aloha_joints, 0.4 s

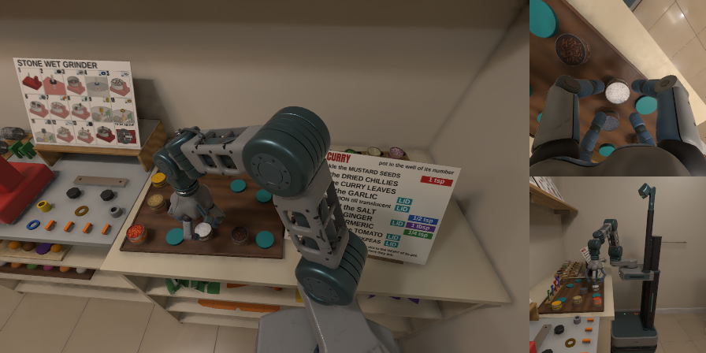R joints -20 -44 18 107 0 55 -24, 374 394 949, 0 0 -100, 2 100 0, 68, tips 0 -43 157, 44 0 157, 0 44 157, -44 0 158. Torso joints 595. Base. Head 5 48. Camera 18 170 1566, 67 6 -74, 9 -100 0
[-0.351, -0.777, 0.316, 1.864, -0.007, 0.959, -0.414, 0.42, 0.000, -0.043, 0.157, 0.044, 0.000, 0.157, 0.000, 0.044, 0.157, -0.044, 0.000, 0.158, 0.595, 0.000, 0.000, 0.000, 0.089, 0.837]

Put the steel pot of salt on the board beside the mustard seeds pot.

[-0.348, -0.778, 0.400, 1.896, -0.006, 0.842, -0.416, 0.42, 0.000, -0.043, 0.157, 0.044, 0.000, 0.157, 0.000, 0.044, 0.157, -0.044, 0.000, 0.158, 0.595, 0.000, 0.000, 0.000, 0.087, 0.836]
